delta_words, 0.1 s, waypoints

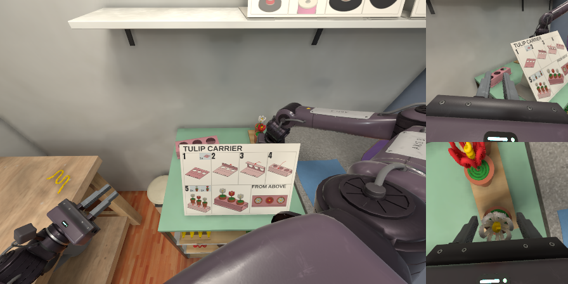R 258 603 507, 6 94 34, 99 0 -17, 74. L -298 435 202, 56 1 83, 80 24 -55, 22. Base. Head -32 47. Camera 1544, 0 74 67, 100 0 0

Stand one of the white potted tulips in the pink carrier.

R left 1 tipaway 0 close 30 L left 1 tipaway 0 B500500500 E503499
